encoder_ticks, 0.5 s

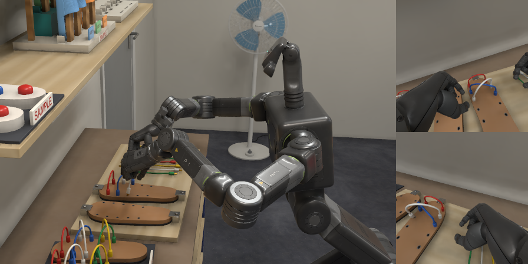R joints 82 37 -67 109 51 -74 86, 563 -57 84, 7 47 -88, 99 -15 0, 10, tips 15 29 124, 15 65 126, 6 43 74, -10 40 66, -21 39 59. L joints 89 51 -68 110 64 -63 64, 569 139 124, 10 -40 -91, -99 3 -12, 10, tips 15 -29 124, 15 -64 125, 7 -43 74, -10 -40 66, -21 -39 59. Torso joints 192. Base. Camera 469 1746 911, -6 -93 -37, -100 5 3
2986,2472,1291,3291,2624,1209,3031,10,15,29,124,15,65,126,6,43,74,-10,40,66,-21,39,59,3060,2634,1271,3297,2772,1333,2781,10,15,-29,124,15,-64,125,7,-43,74,-10,-40,66,-21,-39,59,192,0,0,2048

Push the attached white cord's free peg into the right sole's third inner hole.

2986,2473,1292,3293,2625,1208,3031,10,14,29,124,15,64,125,6,44,74,-10,40,66,-21,40,59,3005,2577,1233,3280,2640,1364,2852,10,15,-29,125,15,-65,125,6,-44,74,-10,-40,65,-21,-38,59,192,0,0,2048
